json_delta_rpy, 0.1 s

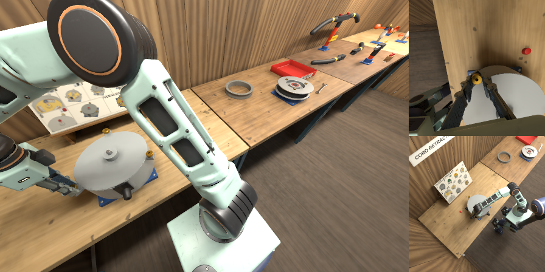R 356 394 1003, 0 0 -100, 98 19 0, 25. Base. Camera -15 95 1461, 54 -33 -77, -52 -85 0

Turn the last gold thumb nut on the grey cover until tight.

{"arm": {"rotation": {"roll": -0.2, "pitch": 0.2, "yaw": -13.3}, "grip": 0.14}}
